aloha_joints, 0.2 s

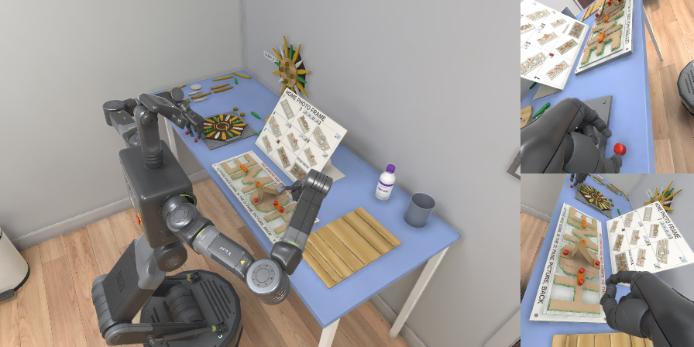R joints 112 75 -87 107 120 -77 -30, 401 -290 205, 0 0 -100, 42 91 0, 0, tips 33 78 94, 29 109 121, 5 40 64, -10 38 59, -22 38 55. L joints 100 100 -101 92 124 -73 -74, 326 513 37, 0 0 -100, -51 86 0, 15, tips 15 -26 124, 15 -68 126, 6 -44 74, -10 -40 66, -21 -39 60. Torso joints 271. Base. Camera -135 -930 1068, 38 65 -66, 86 -51 0
[1.742, 1.745, -1.760, 1.606, 2.166, -1.270, -1.287, 0.16, 0.015, -0.026, 0.124, 0.015, -0.068, 0.126, 0.006, -0.044, 0.074, -0.010, -0.040, 0.066, -0.021, -0.039, 0.060, 1.959, 1.314, -1.517, 1.869, 2.095, -1.337, -0.526, 0.00, 0.033, 0.078, 0.094, 0.029, 0.109, 0.121, 0.005, 0.040, 0.064, -0.010, 0.038, 0.059, -0.022, 0.038, 0.055, 0.271, 0.000, 0.000, 0.000]

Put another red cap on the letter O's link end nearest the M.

[1.717, 1.740, -1.795, 1.599, 2.182, -1.220, -1.327, 0.16, 0.015, -0.026, 0.124, 0.015, -0.068, 0.126, 0.006, -0.044, 0.074, -0.010, -0.040, 0.066, -0.021, -0.039, 0.060, 1.959, 1.314, -1.517, 1.868, 2.095, -1.337, -0.526, 0.00, 0.033, 0.078, 0.094, 0.029, 0.109, 0.122, 0.005, 0.040, 0.064, -0.010, 0.037, 0.059, -0.022, 0.038, 0.055, 0.271, 0.000, 0.000, 0.000]
